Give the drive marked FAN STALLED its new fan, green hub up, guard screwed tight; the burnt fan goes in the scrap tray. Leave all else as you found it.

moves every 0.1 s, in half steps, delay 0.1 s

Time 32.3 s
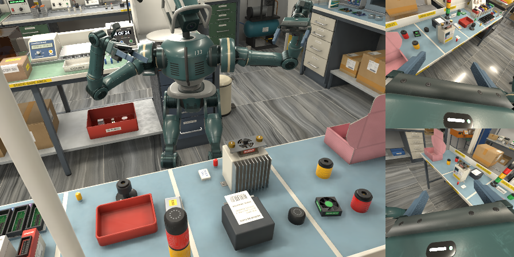C534 R439603534584534458471463412110e370654576 L592601552453549427417505556110e617644618

hold
R500496500 L500496500
R500488500e500488500 L500488500e500486500
R500474500e500474500 L500474500e500474500
R500462500e500462500 L500462500e500462500
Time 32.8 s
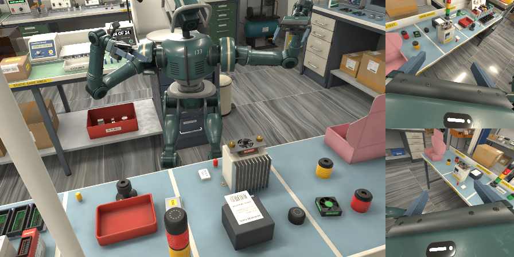C534 R439601534584534458471463412110e370653576 L592599551453549427417505556110e617643618

R500454500e501454498 L500454500e500454500
R500448500e501448496 L500448500e500448500
R500448500e501450498 L500450500e500450500
R500454500e500454500 L500454500e500456500
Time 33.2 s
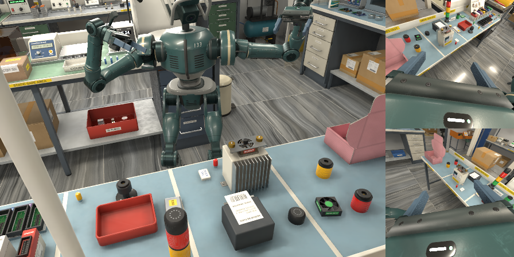C534 R439591534584534458471462412110e370643575 L592588551453549427417505556110e617633618

R500456500e500456500 L500456500e500456500
R500456500e500456500 L500456500e500456500
R500458500e500458500 L500458500e500458500
R500460500e500460500 L500458500e500460500
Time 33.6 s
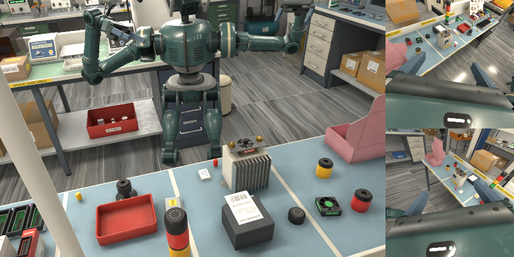C534 R439581534584534458471463412110e370633575 L592579551453549427417505556110e618623618

R500460500e500460500 L500460500e500460500
R500462500e499462502 L500462500e500462500
R500460500e500460500 L500460500e500460500
R500460500e500460500 L500460500e500460500
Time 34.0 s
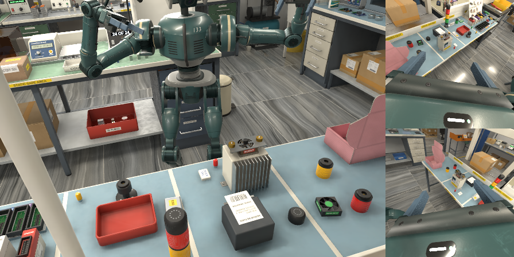C534 R439572534584534458471463412110e370624575 L592570551453549427417505556110e618614618

R500462500e500462500 L500462500e500462500
R500466500e499464502 L500466500e500466500
R500474500e498472506 L500474500e498474499
R500486500e497484507 L500486500
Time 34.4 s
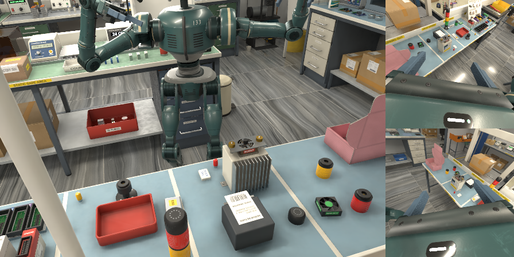C534 R439564534584534458471463412110e370616575 L592562551453549427417505556110e617606618

Re499494504
hold
hold
hold
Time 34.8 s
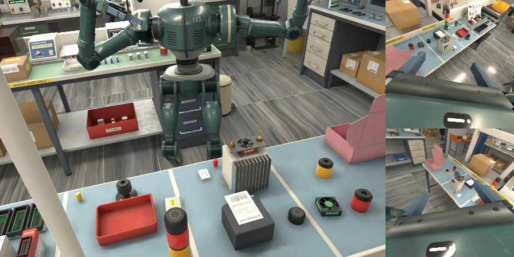C534 R439564534584534458471463412110e369614576 L592561551453549427417505556110e617605618

R500498500
B503502501
B511506504
B522511507
B534517511
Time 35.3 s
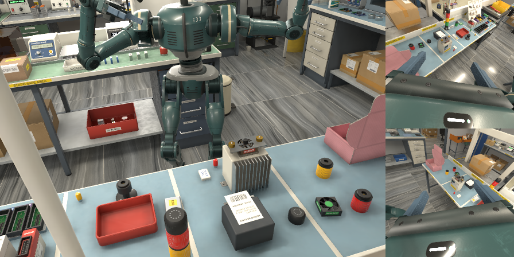C534 R440563532584533458471462412110e371614574 L593561551453549426417505556110e618604617

B543523514
B550527517
B554529518
B557530519
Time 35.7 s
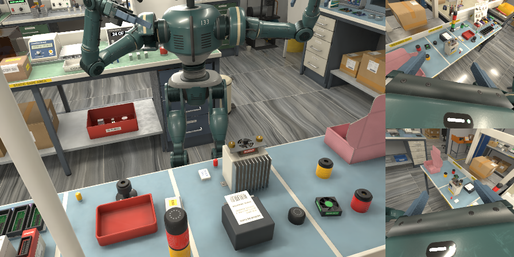C534 R453563513586534461475463411110e382614552 L606561537456549425415505552110e628604605

B557530519
B555529518
B550527516
B544524515
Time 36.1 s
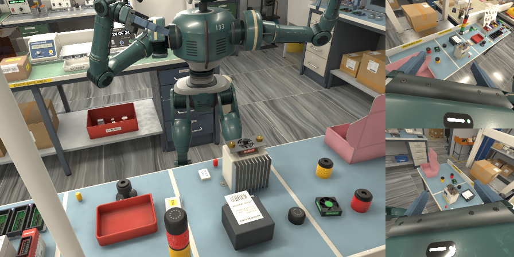C534 R473563486588534466480463409110e399614521 L624561519461549422412505548110e642604588

B535519512
B525513509
B515508505
hold
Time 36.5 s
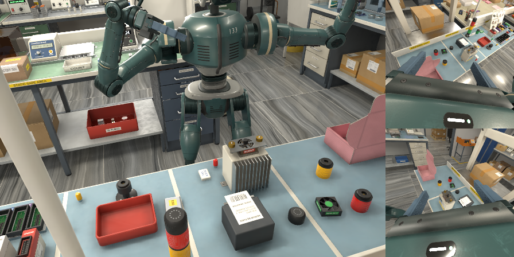C534 R487563469589534470483463409110e412614502 L636561508463549421411505544110e652604578

hold
hold
hold
hold
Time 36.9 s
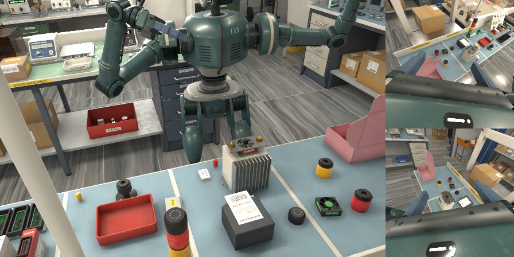C534 R488563469589533470483463409110e413614501 L637561508464549421410505544110e652604577

hold
hold
hold
L501504498
L501508494499502497500
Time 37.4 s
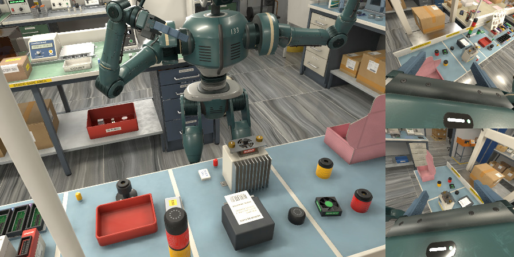C534 R488563469589534470483463409110e413614501 L637561508464549421410505544110e652604577

L501514489500504496500
L500522484498506495500
L500530479499510493500e498520492
L499536474499512490500e498520487
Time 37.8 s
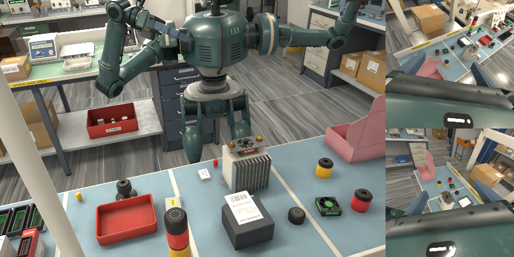C534 R488563469589534470483463409110e413614501 L637564506463550422412508546110e652606577

L496542470497514489500e497522489
L494550467498516487500e495528488
L489554462497518485500e495528481
L484558459494522485500e493534480
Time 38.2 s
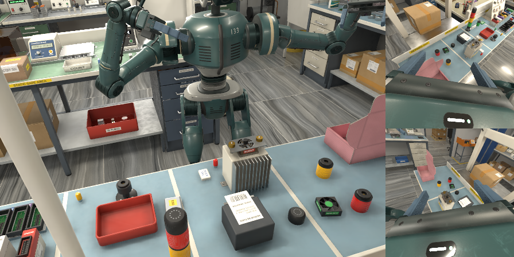C534 R488563469589534470483463409110e413614501 L636573499459552425418515555110e652611575

L479564456494526485500e491536479
L472568452493528484500e489536471
L466568451491532483500e487536465
L460568450491536483500e484538459
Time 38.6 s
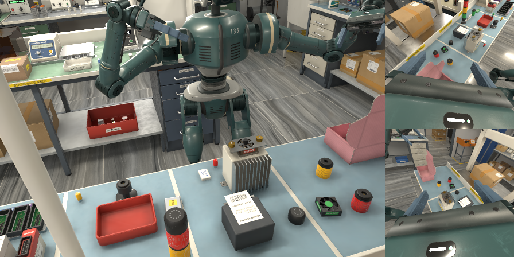C534 R488563469589534470483463409110e413614501 L632587490452554431432527568110e650619570

L454566447490538485500e482536451
L446564444490540485500e480532443
L437560444488542484500e477528439
L429556444487546483500e474522432
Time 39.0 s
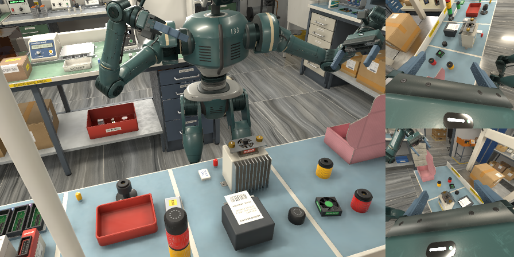C534 R488563469589534470483463409110e413614501 L622601478440556442457539582110e646626559

L420552443487550483500e471516429
L409546446485552482500
L401540451482554479500
L396536457481556478500e464494422
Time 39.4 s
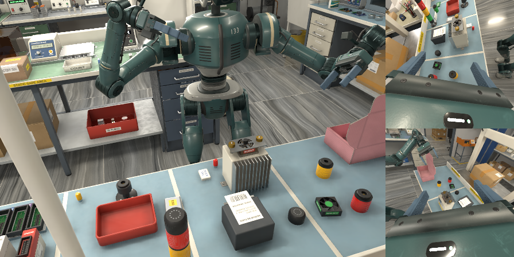C534 R488563469589534470483463409110e413614501 L604613466430559461495551586110e640630544

L394532461480558475500e463484424
L394528468478558474500e460476425
L397524474477560471500e458470428
L403524480477558471500e458464432
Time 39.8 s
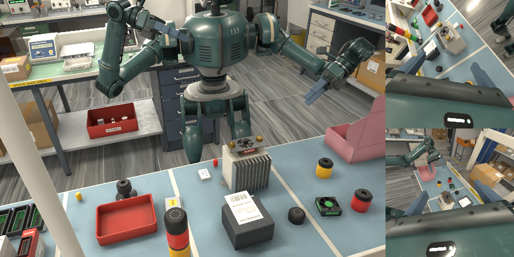C534 R488563469589534470483463409110e413614501 L581620458429568482540559570110e631627527

L410522484478556469500e457458437
L419520489479556468500e457452441
L431518493479554468500e456454448
L441516494481550469500e458454456
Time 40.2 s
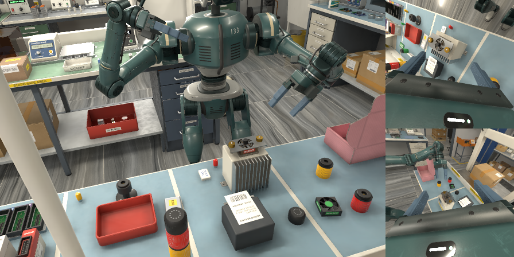C534 R488563469589534470483463409110e413614501 L562625454443582499577554534110e622618512

L453514494484548468500e460450461
L462510494484544468500e461446464
L472508493485540469500e464448470
L479508493489536471500e465452476
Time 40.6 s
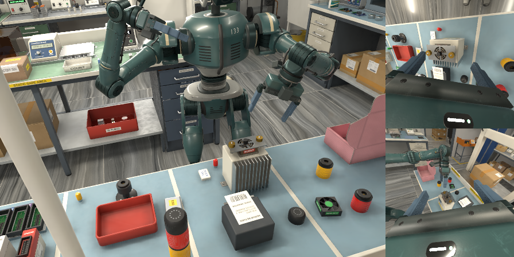C534 R488563469589534470483463409110e413614501 L551628453465594504594535497110e613607504

L486506492491532472500e469460482
L491502492491528474500e473464487
L495500493492524477500e479466488
L497500494494520483500e480472491
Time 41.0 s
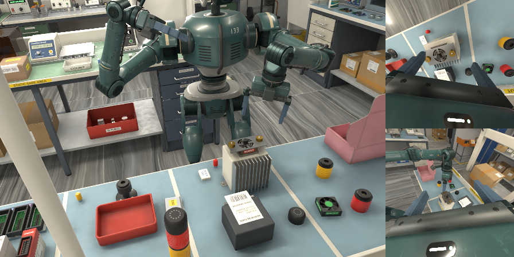C534 R488563469589534470483463409110e413614501 L547629451487599503595514471110e606598499

L498500495496514486500
L500498496497510489500
L502498497498506492500
hold
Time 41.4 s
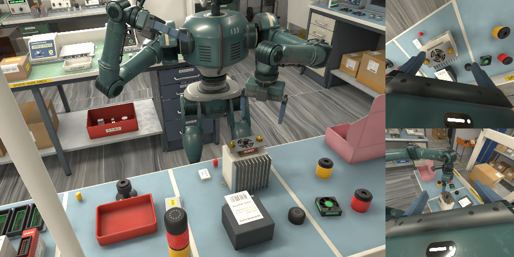C534 R488563469589534470483463409110e413614501 L547629450498600501591502459110e602593498

hold
L500500500500502500500
hold
L499500502500500500500
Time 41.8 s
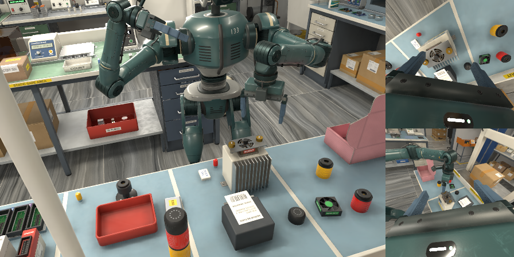C534 R488563469589534470483463409110e413614501 L547629450500600500591500458110e602593498

R499506497507502499460 L499504502500500500460e505492503
R499514493521508500460 L500510500500500500460e507492504
R502530485540518502460 L501518498500500500460e507492504
R503548474561528502460 L500526500500502500460e507496504
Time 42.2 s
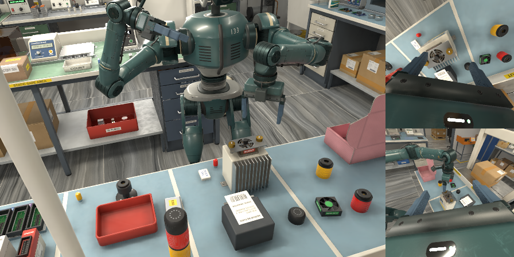C534 R488565468589536470481469407101e413614501 L547630450500600500591500458096e602592498

R501562466577538502460 L500526500500502500460e504506500
R500570463588548504460 L498520499500502500462
R500576463591556505467 L499514502
R500578463588562506500 L499510502
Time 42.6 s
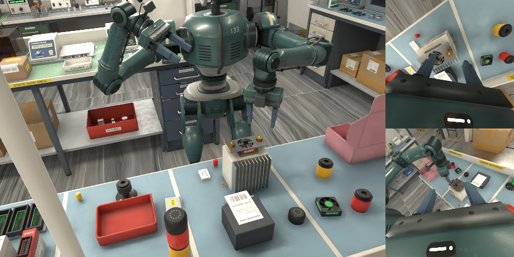C534 R489577461580553472456519412065e411610502 L547635450500600500590500457060e603592498

R501574462584568506500e518490480
R498574462578572508500 L500500500
R498574462575578510500
R498572462571582513500
